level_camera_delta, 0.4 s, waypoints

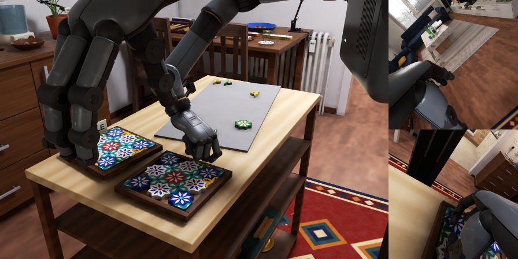R 12 464 775, 0 100 2, 73 2 -68, 6, tips 17 29 108, 25 60 109, 6 45 63, -14 42 56. L -66 123 288, 0 100 -1, 63 0 77, 96, tips 17 13 122, 29 -106 123, 6 -107 125, -18 -107 121. Base. Camera 1285, -1 44 90, 100 1 0

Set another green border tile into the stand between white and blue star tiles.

R528494648498484499503t500499500i500505500m500499511r500498510 L500500500 B500500500
